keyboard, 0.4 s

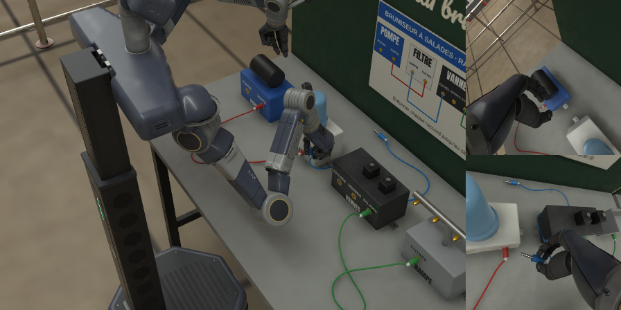R 173 1264 1329, -31 94 16, 94 33 -11, 9, tips 14 34 124, 24 57 125, 6 59 125, -10 43 56, -22 42 51. L 102 1110 1643, 20 96 -20, 34 -26 -90, 25, tips 15 -27 124, 23 -66 125, 6 -66 125, -10 -40 66, -21 -39 59. Base. Camera 1393, -4 69 72, 100 5 0

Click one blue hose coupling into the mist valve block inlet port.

R> a42 f3 s56 i5 e27 j12 x9 L> x1
